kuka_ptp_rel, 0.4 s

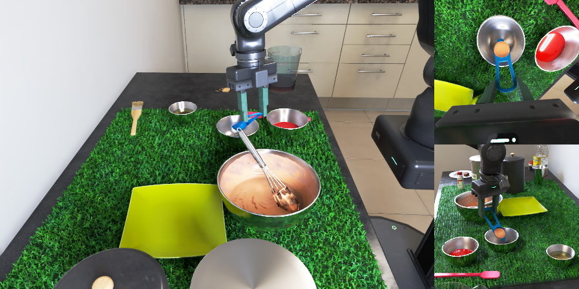R joints -12 38 81 10 65 -113, 555 76 130, -9 15 -99, -87 -50 0, 43. Torso joints 449. Camera 588 759 509, 7 -82 -57, -100 -7 -2

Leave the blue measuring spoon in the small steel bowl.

PTP_REL {A1 11.22, A2 6.90, A3 -12.63, A4 16.45, A5 19.86, A6 -12.68}
GRIP(38.0)
